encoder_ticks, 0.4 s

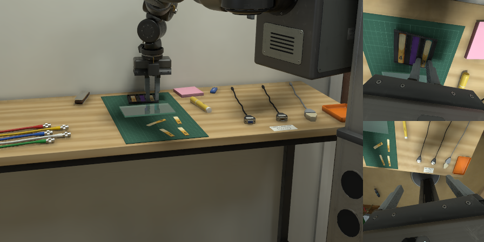R joints 120 5 -82 131 -77 30 -139, 315 -35 306, 0 0 -100, 0 -100 0, 110. L joints 87 -1 -122 46 -64 19 116, 647 113 17, 1 0 -100, -44 -90 0, 16. Torso joints 714. Base. Camera -847 1077 555, 77 -55 -33, -58 -81 1
3417,2109,1121,3537,1173,2385,471,110,3041,2032,661,2566,1323,2269,3368,16,714,0,0,2048

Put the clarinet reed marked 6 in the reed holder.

3417,2109,1121,3537,1173,2385,471,110,3052,2038,668,2579,1315,2268,3369,16,714,0,0,2048
